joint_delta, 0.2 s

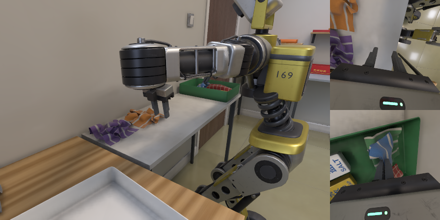R joints 79 85 -92 95 -98 48 -79, 478 -482 93, 50 1 -87, 87 3 50, 4. L joints 95 78 -101 135 -86 73 -35, 303 230 123, 0 -24 -97, -100 1 0, 40. Torso joints 335. Base. Camera -150 805 413, 57 -75 -35, -79 -61 1

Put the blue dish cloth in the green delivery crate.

R486511493511498489502503 B500500500
